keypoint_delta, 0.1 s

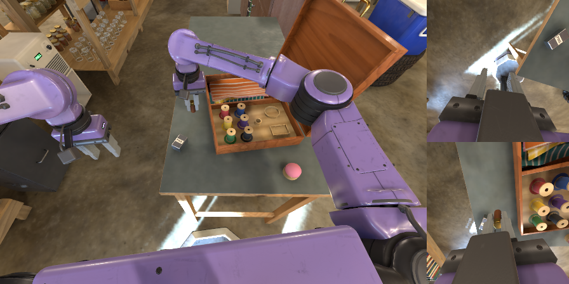R -74 456 444, 0 100 1, 99 0 14, 17. L -294 420 236, 0 100 0, 99 0 14, 46. Base. Camera 583, 0 84 54, 100 0 0

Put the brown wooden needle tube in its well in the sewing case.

R552501501506500499497500498 L500500500 B500500500
